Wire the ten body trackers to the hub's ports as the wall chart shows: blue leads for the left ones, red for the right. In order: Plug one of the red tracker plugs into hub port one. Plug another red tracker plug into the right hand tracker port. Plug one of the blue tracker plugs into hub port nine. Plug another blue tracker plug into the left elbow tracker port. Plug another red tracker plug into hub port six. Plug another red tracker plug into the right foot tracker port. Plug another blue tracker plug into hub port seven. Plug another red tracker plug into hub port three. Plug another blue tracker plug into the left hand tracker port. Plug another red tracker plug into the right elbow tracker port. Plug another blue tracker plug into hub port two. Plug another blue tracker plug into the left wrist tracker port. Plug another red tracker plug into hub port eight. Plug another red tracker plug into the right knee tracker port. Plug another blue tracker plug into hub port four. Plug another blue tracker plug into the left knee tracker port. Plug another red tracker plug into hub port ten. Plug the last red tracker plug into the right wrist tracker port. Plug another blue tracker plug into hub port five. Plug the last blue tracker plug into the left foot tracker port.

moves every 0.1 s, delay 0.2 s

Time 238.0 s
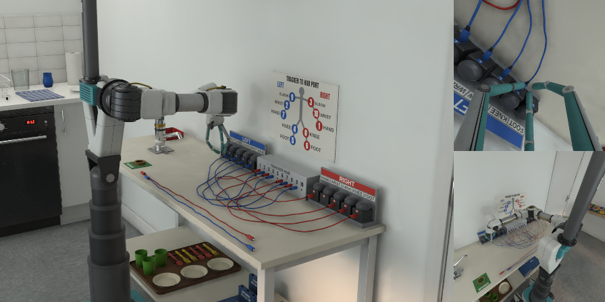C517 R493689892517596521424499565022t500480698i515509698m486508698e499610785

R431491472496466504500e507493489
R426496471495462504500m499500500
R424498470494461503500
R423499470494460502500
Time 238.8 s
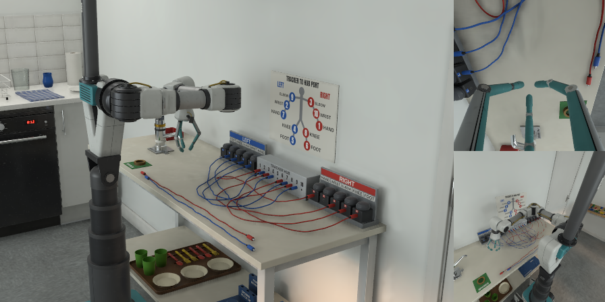C517 R449683873497598517400498496028t500480699i518510699m482510699e500607784

R428505473494465500500
R435512476495470500500
R447522480497479500500
R459530484498488500500
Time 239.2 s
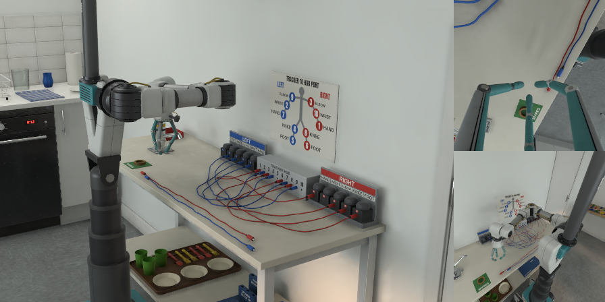C517 R425684864492599508411496455028t500480699i518510699m482510699e494606793

R472530489
R481524493500498500500
R489514496
hold
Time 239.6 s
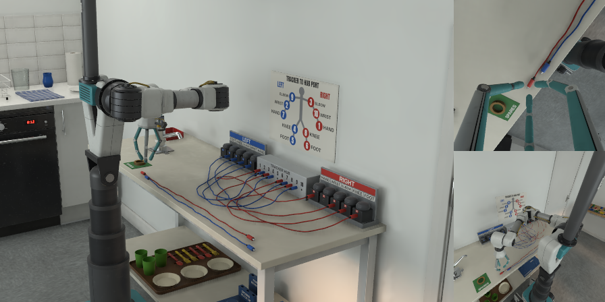C517 R412693858491600504418495443028t500480699i518510699m482510699e489612798

hold
hold
hold
hold
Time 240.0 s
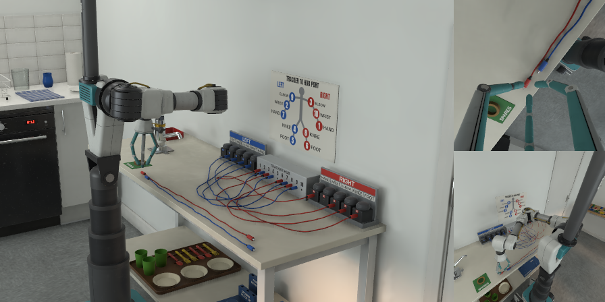C517 R411696857491599505418495443028t500480699i518510699m482510699e489613798

hold
R500500500
hold
hold
R499500500
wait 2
R499504500
R499509500
R498517501
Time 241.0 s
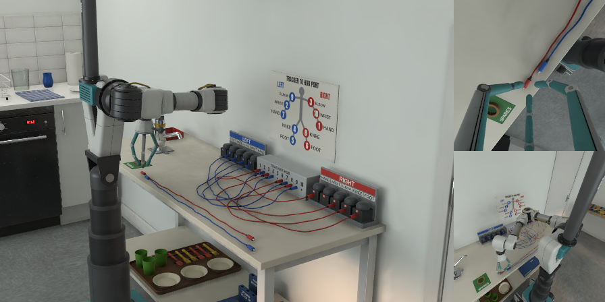C517 R411696857491599505418495443028t500480699i518510699m482510699e489613798

R498521501500501500500
R498522501
R498519501
R499514500
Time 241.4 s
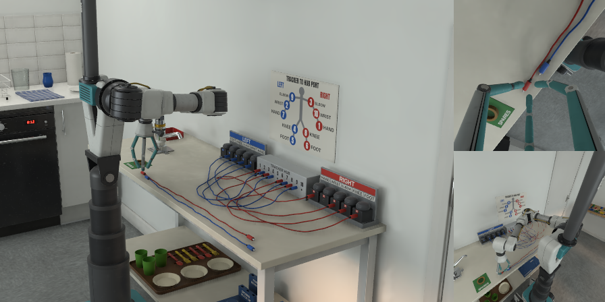C517 R411701857491599505418495443028t500480699i518510699m482510699e488617798

R499510500t500501500i498499500m502499500
R499507500t500504500i496498500m504498500
R499506500
R499506500t500504500m504498500
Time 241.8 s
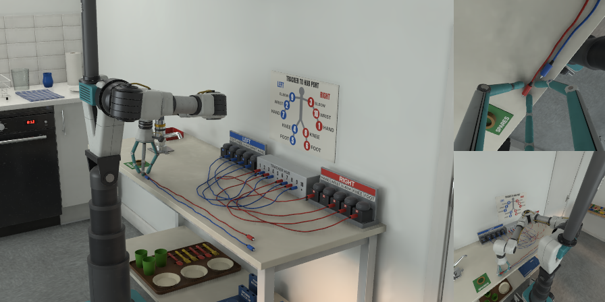C517 R411706858491599505418495443026t500480699i517509699m483510699e488619798

R498507500t500503501i497498501m504498500
Rt500503501m504498500
Rt500503501m504498500
Rt500499501i497497501m499500500
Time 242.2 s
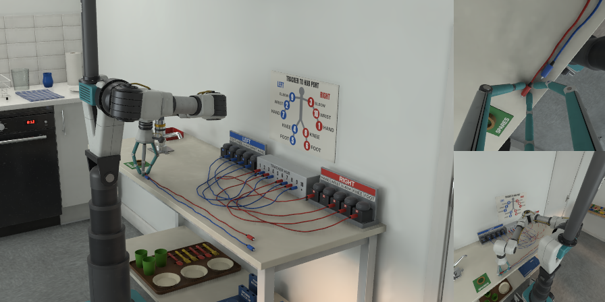C517 R411706858492600505418496443018t500484699i513508699m488507699e488619798

hold
Ri497497500
Ri501500500m501499500
R498505500t500505499i495496498m508495498
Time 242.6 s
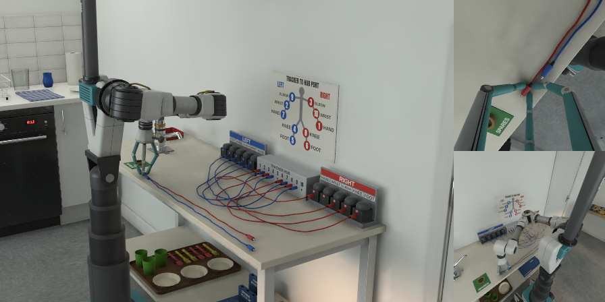C517 R411706858492600505418496443016t500484699i510506699m488508700e488619798

R498503499t500510497i488493495m514492495
R498499499t500514496i484490493m517490493
R498493499499501501500t500513496m511492495
R504486500499505501500t500513496i488490494m508492496
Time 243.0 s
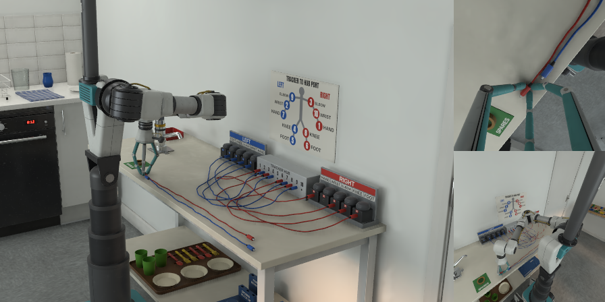C517 R411706858492600505418496443009t500485699i506505698m494505698e488619798

R512477502500511500500t500512496i491490495m505492497
R525469502500519500500t500510497i494491497m503494498
R535463503501527500500
R543459504501533500500m503493498e523476475
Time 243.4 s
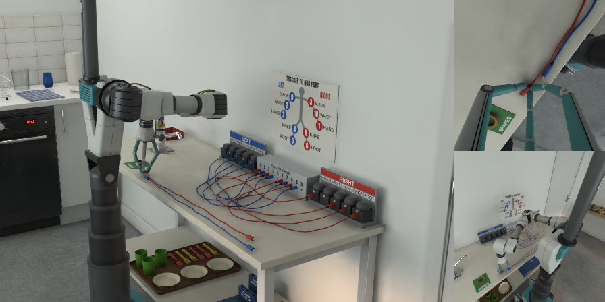C517 R413702858492599505414495449008t500486699i506505698m494505698e490616796

R547457504501536500500i494490496
R551459504501536500500
R553463502500534500500
R560473497500528500500
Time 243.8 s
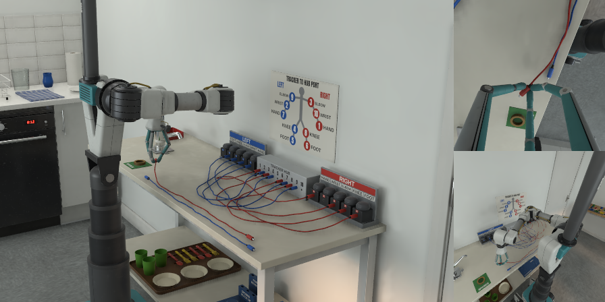C517 R427689859494599509402496483008t500485699i506505698m494505698e498609787

R566484491500523500500t500511496m502493498
R573493487500518499500
R577499483500516499500
R578501482500514499500t500512496i495490497m501494499
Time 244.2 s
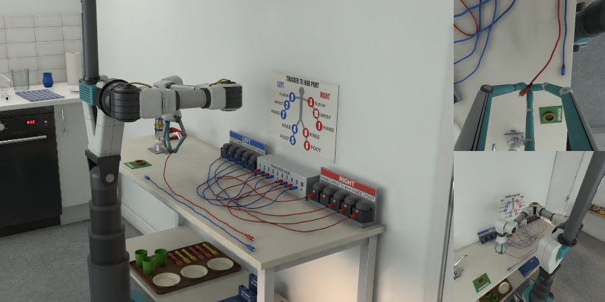C517 R447681859497599511401495514008t500485699i506505698m493505698e505605774

R578503481500513499500
R576503478500512499500e514499451
R574503473500512499500e512499449
R569502464500512499500e510499446
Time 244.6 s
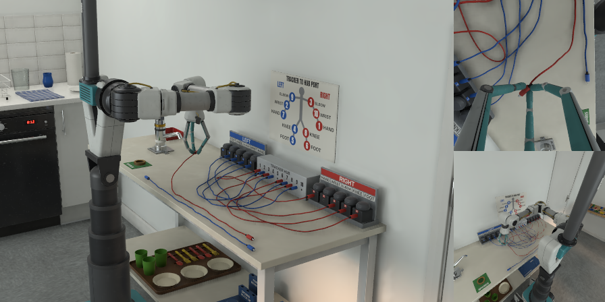C517 R473681853499599512405495530008t500485699i506505698m493505698e511606758

R564502455500511499500e508501441
R559503447500511499500e506499435
R557502443500510499500
R556502441500510499500m500493499
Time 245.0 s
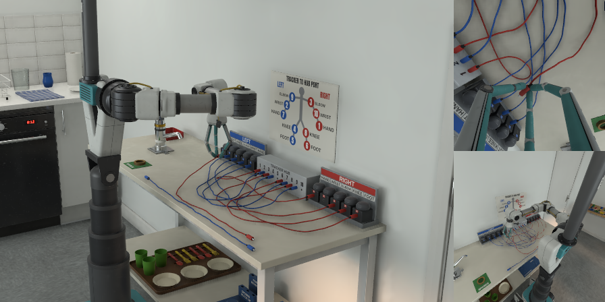C517 R496682841501599512409496542008t500485699i506505698m493505698e514605740

R555501441500510499500
R555502441500510499500
R555502441500510499500e490499444
R555502441500510499500e488497447
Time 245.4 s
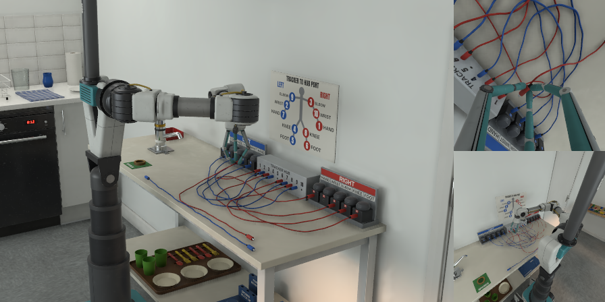C517 R515683823503599513414496552008t500485699i505505698m492504699e514606719

R555501440499510499500
R555502440499510499500
R555502441499510499500
R555502442500510499500
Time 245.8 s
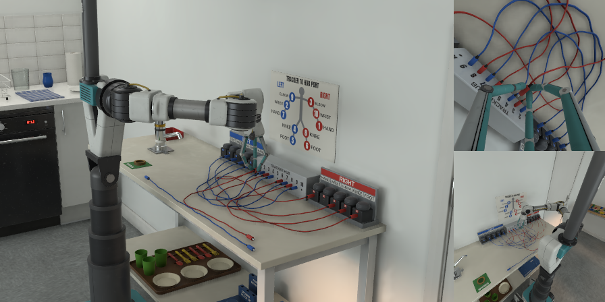C517 R534684803505599512421496561008t500485699i505505698m492504699e510605704

R552504446500510499500
R546509456500508500500e492501482
R538516470500506500500
R529523487
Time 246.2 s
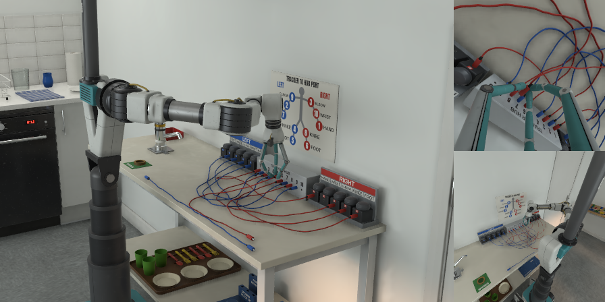C517 R552686785506599512428496569008t500485699i505505698m492504699e506606694

R520528498
R513525505
R508518505
R504510504
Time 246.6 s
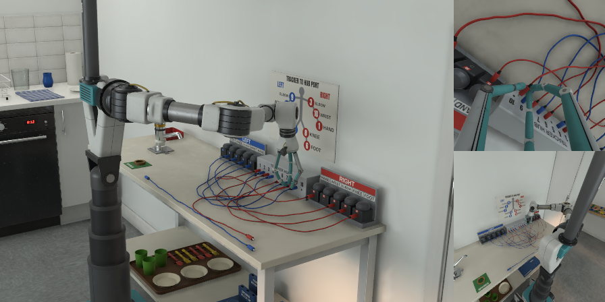C517 R562693780506599512431496572008t500485699i505505698m492504699e507608696

hold
hold
hold
hold
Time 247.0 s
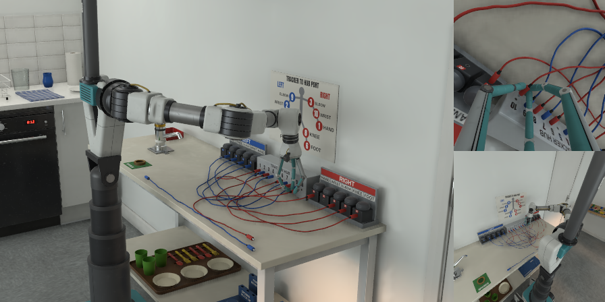C517 R564697781506599511431496572008t500485699i505505698m492504699e508609698

hold
hold
R498498500
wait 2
R501498502500497500500t501519493i489485493m509489495
R503498503500495500500t501526489i480479487m519483489
R504498504500495500500t501527489
R503499504i481479487
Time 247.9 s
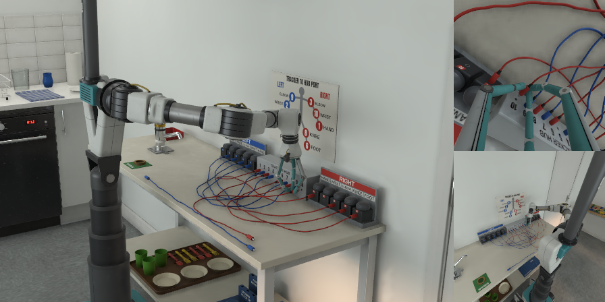C517 R564697782506599512430496571007t500485698i505504698m493504698e508609698

R503499504t501526489
R502499503
R502498503501499498500t501527489i482478488m517484491
R502498503503498495500
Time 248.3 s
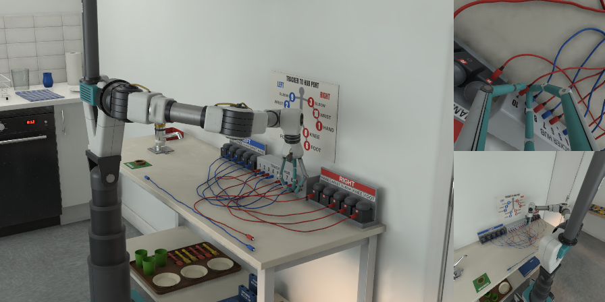C517 R566697783506599512427496568006t500486698i504504697m493504698e508610700

R503498503504498493500
R503498504504498493500t501529488i480476486m518483490
R504497505504498493500t501532486i476474483m521480487
R505497506505498493500t501535484i472472480m524478485
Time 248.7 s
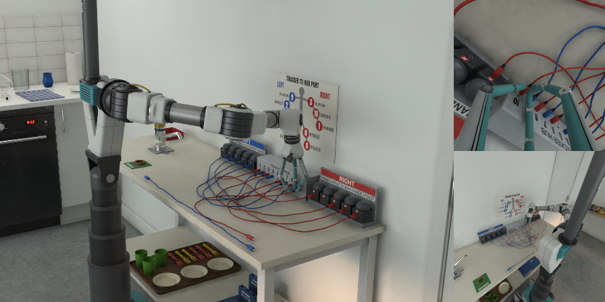C517 R567697783510598514426498567006t500486698i505504698m494504698e507610698

R506496506505498493500i470471478m526477484
R507496508504498494500t501533485i470470478
Rt501533485m524478484
Rt500532486i465478478m534479478
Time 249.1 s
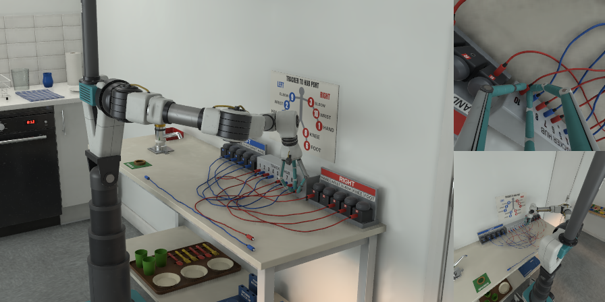C517 R567698784516597518425500566005t500486698i505504698m495504698e506611695

R504496506
hold
hold
R500496504
R497496502t500524491i473481485m525483485
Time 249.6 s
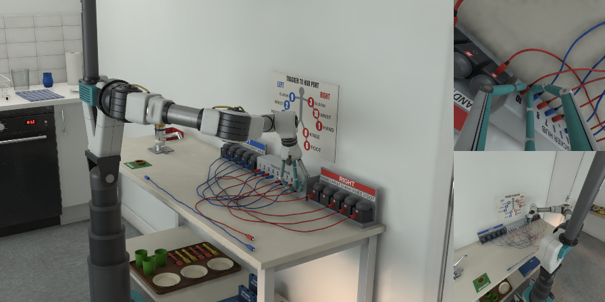C517 R568697784517597519424500565005t500487698i505506697m496505697e506611695

R495496501t500508497i491494496m509494496
R494497500t500499500i501500500m500501500
R494497500t500499500i501501500m499501500
R494497499t500499500i502502500m499501500
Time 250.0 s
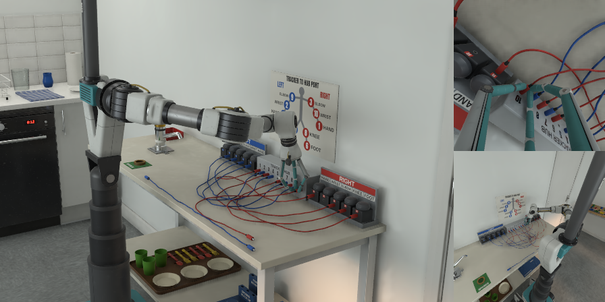C517 R568697784518596520424501565007t500485698i505505698m495504698e506611693

R494495499t500500499i502502500m498502500
R494492499m499501500
R493482497e496491491
R490473494500501500500t500498500i503501500m497502500
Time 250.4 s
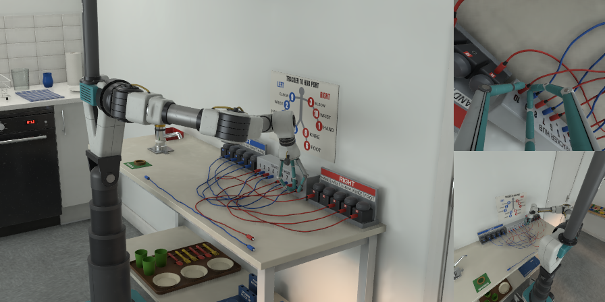C517 R566696784518596520424501565012t500483698i507507698m493506698e505611692

R485466486500505501500t500496501i508503501m491504501
R480465479500511501500i509503501m491504501
R475473467499520502500t500499501i507502501m493502501
R472482457499528503500t500500501
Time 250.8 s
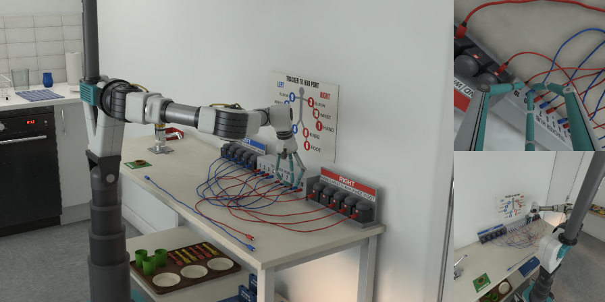C517 R563687780519596520427500569024t500480698i514510699m486510699e503607687

R470491449498535504500t500500501m498500501
R470495446499539504500
R469498445499540504500
R469498444499540505500
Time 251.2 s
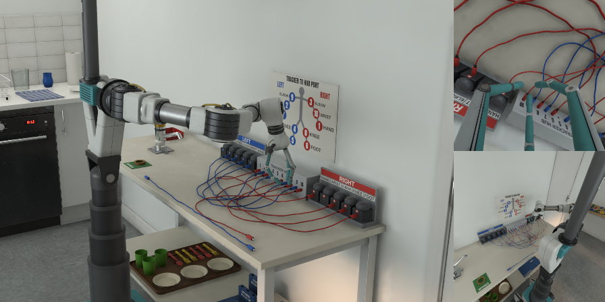C517 R554683765521597512455499589028t500479699i517511699m482510700e495605675

R469498444500540505500
R470498444501541505500
R470499443501541504500
R469499443501541504500
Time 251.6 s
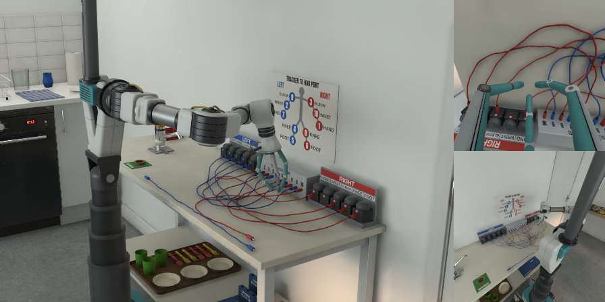C517 R545683746519598503499497600028t500479699i517511699m482510700e485605664

R469498443502540504500
R470498443502540504500
R470498442503540504500e453496470
R470500443503540503500e451498472
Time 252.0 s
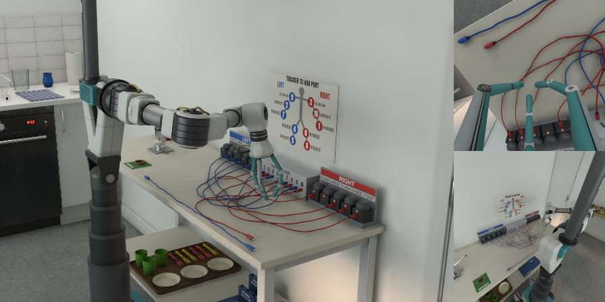C517 R535683726515599497543496590028t500479699i517511699m482510700e472603653

R472504446503536503500e451499475
R473511451503530502500e453499479
R477522458502521501500
R482529466501513501500
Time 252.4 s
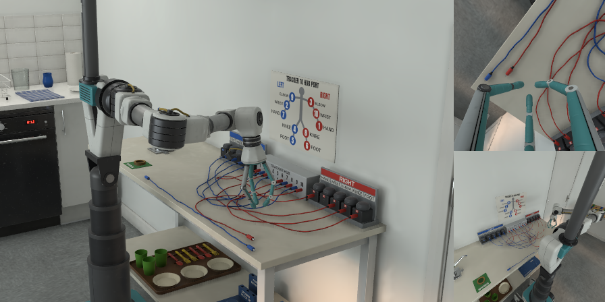C517 R526684708510599496575495565028t500479699i517511699m482510700e456602645

R486529476
R491523484
R494514492
hold
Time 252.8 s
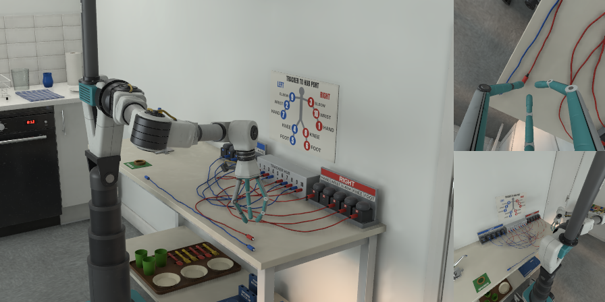C517 R522694699509600496582495556028t500479699i517511699m482510700e449601642

R498501499
hold
hold
hold
hold
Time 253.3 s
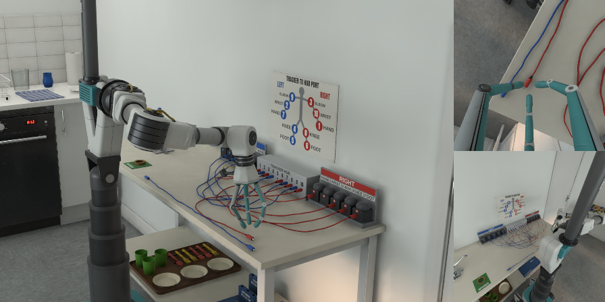C517 R521695698509600496582495556028t500479699i517511699m482510700e448601641

R500499501
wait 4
R499503501
R499508502
R498516502
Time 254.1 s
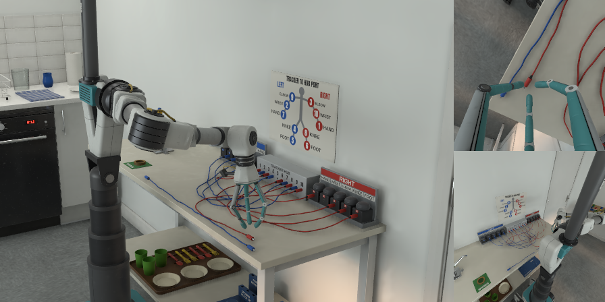C517 R521696698509600496582495556028t500479699i517511699m482510700e448601642

R498521502
R498521502
R499518501
R498513501
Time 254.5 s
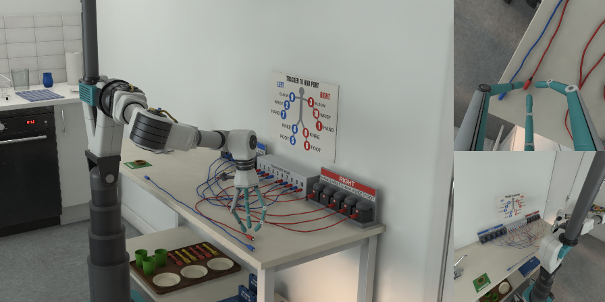C517 R521701698508600496582496556028t500479699i517511699m482510700e450601642

R499509500t500503500i499499501m503498500
R499507501t500505500i497498501m505497500
R499506501i496497500m505497500
R498505500t500505500i496497500m505497500
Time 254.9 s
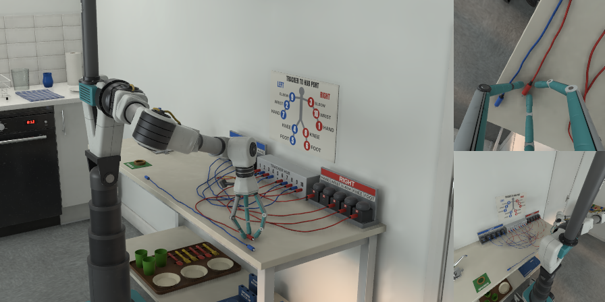C517 R521706698509600496582495556026t500481699i517510700m484509700e452601643

Rt500505500i496498500m505497500
R499505500t500499500i497498500m501500499
Ri497498500
hold
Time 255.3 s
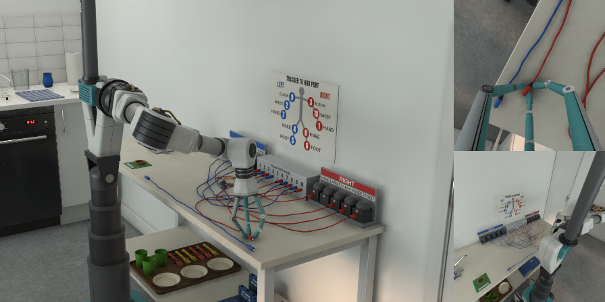C517 R521706698509600496582495556016t500486699i512508699m488508700e452601643

Rm500499500
Rt500501500i498499500m504497499
Rt500507498i492495497m510493496
R499503500t500512496i486492494m516490493
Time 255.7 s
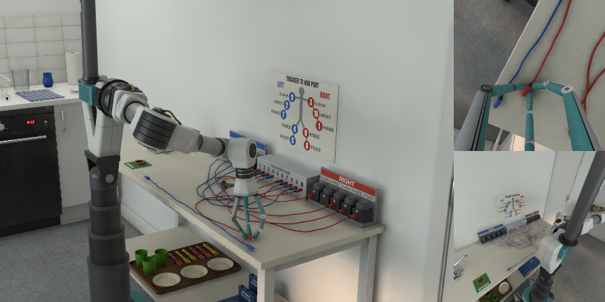C517 R521706699509600496582495557016t500484699i511506699m488508699e452601643

R499500500i486491494m513491494e498502499
R500496500i488490495m509492496e497503499
R500491501500499499500i489490495m507492497e496502499
R502485503500496499500t500510497i493491496m504493498e496502499
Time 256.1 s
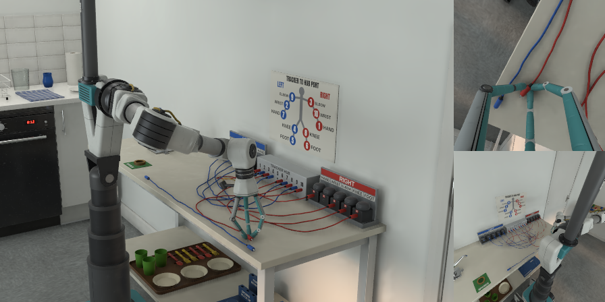C517 R521706698508600496582496556008t500486698i507506697m494506697e452601643

R505479506499491499500t500508498i496493498m501495499
R512474511499482500500i497492498
R518469514499474500500
R522466517499467500500t500509497m501494499
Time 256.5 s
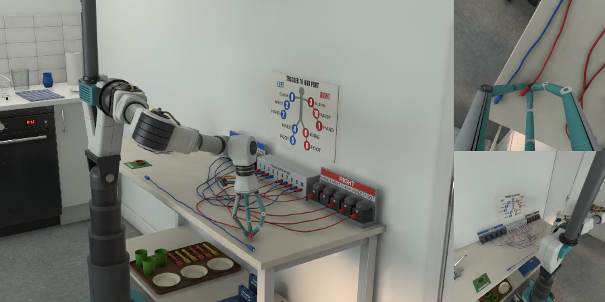C517 R522702699509599496579495561009t500485698i507505698m494505698e452602643

R525464519499464499500
R526463519500463499500
R527463520500463499500
R528467523499463499500t500511497i497491497m500495499
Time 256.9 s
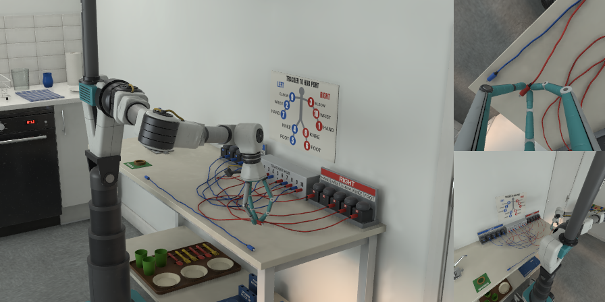C517 R530692705511599498553496585009t500485698i508505698m493505698e456602645

R531473528499463499500
R537483536499463499500
R542492543500464499500
R546500548500465499500
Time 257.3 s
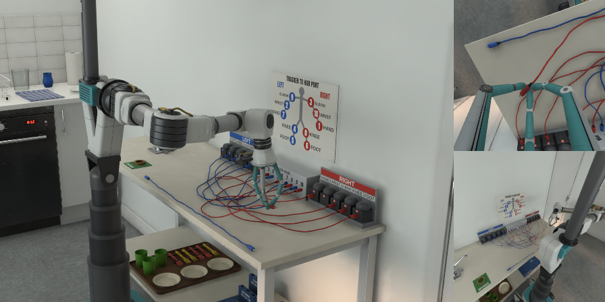C517 R540682712511599503514496599009t500485698i508504698m493505698e466602649

R548504552500465499500
R549506553500465499500m499494499e553504544
R549507554500466499500e550503548
R548507553500467498500e547503551
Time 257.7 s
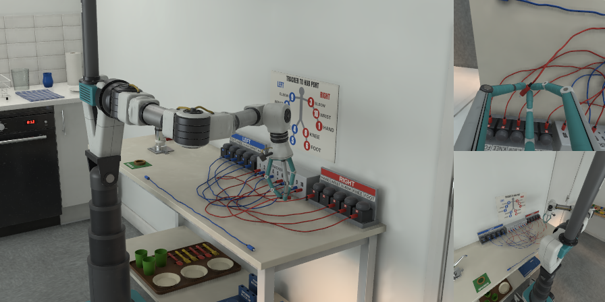C517 R555682728510599507475496597009t500485698i508504698m493505698e483604662

R546509550500469498500e543504552
R540514543501474498500t500513496i496491498e536506548
R533520534501481498500t500514495i495490497m501493499
R526524524500488499500t500513496i496491498m500494500
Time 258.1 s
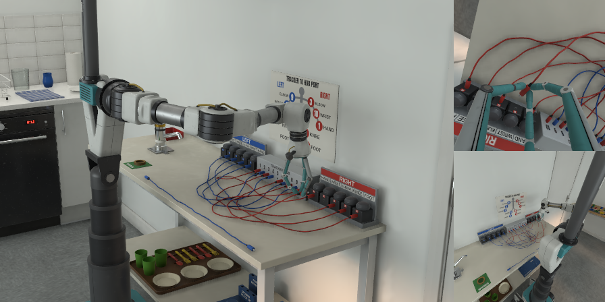C517 R569684743507599510445496583009t500485699i508504698m493505698e495604675

R518528516500494499500t500511497i497492498m499495500
R512524510i497492497
R508518506t500512496m499494499
R504509504
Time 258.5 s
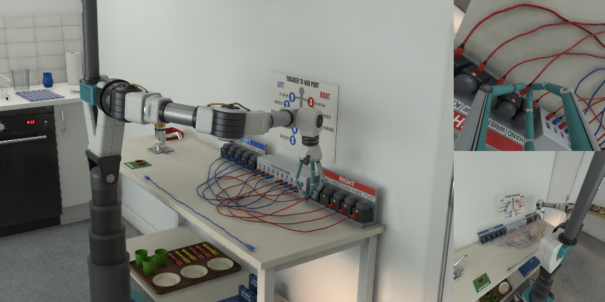C517 R579693753506599511431496572009t500485699i508504698m493505698e503608688

R501504502
hold
hold
hold
